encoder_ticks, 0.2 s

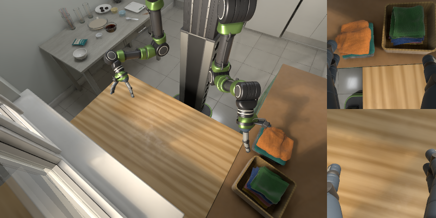R joints 26 -9 117 53 -112 51, 449 -254 953, 50 17 -85, 33 -94 0, 126, tips 0 -75 146, 12 74 147, -12 74 147. L joints 39 -1 135 3 -90 116, 367 544 1096, -7 63 -77, 97 -14 -20, 126, tips 0 75 146, 12 -74 147, -12 -74 147. Torso joints 707. Base. Camera 820 407 1833, -40 -35 -85, -57 82 -7
2349,1941,3384,2646,776,2633,126,0,-75,146,12,74,147,-12,74,147,2497,2033,3587,2086,1019,3371,126,0,75,146,12,-74,147,-12,-74,147,707,0,0,2048

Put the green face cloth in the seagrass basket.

2349,1941,3384,2646,776,2633,126,0,-75,146,12,73,147,-12,73,147,2494,2030,3591,2081,1018,3371,126,0,75,146,12,-74,147,-12,-74,147,707,0,0,2048
